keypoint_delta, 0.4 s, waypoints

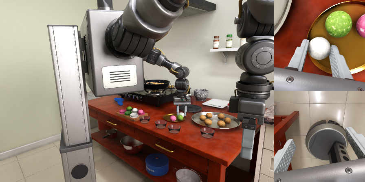R 264 228 386, 0 100 1, -56 1 -83, 92. L 289 421 1118, 0 100 0, -100 0 3, 38. Base. Camera 451, -1 21 98, 100 4 0

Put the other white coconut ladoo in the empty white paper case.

R500500500 L500474500505500500496500500 B500500500
